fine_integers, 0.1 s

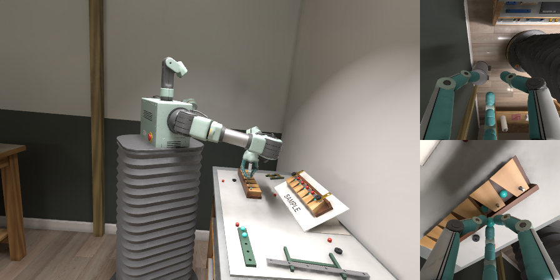R 469 -176 96, -1 0 -100, -99 16 1, 14, tips 0 -15 146, 13 8 146, -12 7 146. L 354 385 198, 0 0 -100, 0 -100 0, 44, tips 0 30 147, 25 -15 146, -26 -15 147. Base. Camera -385 -1098 547, 52 83 -21, 86 -51 9
46870,-17604,9622,20363,-23882,-84,1356,0,-1496,14629,1348,797,14639,-1197,668,14646,35423,38541,19751,-31414,-2,32,4364,0,3001,14672,2545,-1508,14606,-2591,-1487,14653,0,0,0

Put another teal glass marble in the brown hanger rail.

50439,-13349,9096,20206,-24083,17,31,0,-747,14230,348,98,14139,-142,169,14093,35425,38577,19730,-31413,7,10,4391,0,2975,14600,2571,-1534,14615,-2615,-1484,14640,0,-7,-5
